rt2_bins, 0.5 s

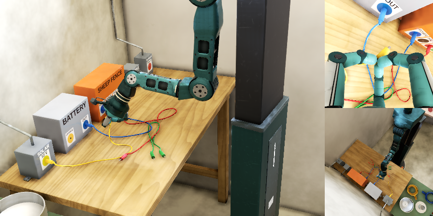R 481 86 93, 58 -19 -79, 3 -97 26, 3, tips 0 -13 138, 5 3 134, -9 5 137. Base. Camera -583 1210 983, 51 -71 -49, -83 -55 -6

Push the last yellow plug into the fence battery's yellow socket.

0 150 193 112 122 123 198 255 128 127 129 128 129 128 126 129 129 128 128 128
